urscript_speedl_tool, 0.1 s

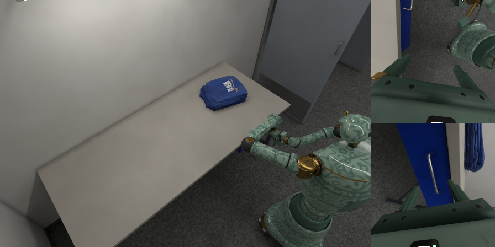R 657 1594 1170, -58 42 70, -27 -91 32, 72. L 543 1433 1015, 0 100 -1, 63 -1 -77, 110. Base. Camera 2342, -2 77 63, 100 3 0

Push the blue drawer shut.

speedl(in_tool([-0.025, 0.045, -0.116, 0.49, -0.13, 0.10]), a=5) # right
rq_move(73) # right
speedl(in_tool([0.000, 0.000, 0.000, 0.00, 0.00, 0.00]), a=5) # left
rq_move(1) # left
set_base([0.000, 0.000, 0.00])
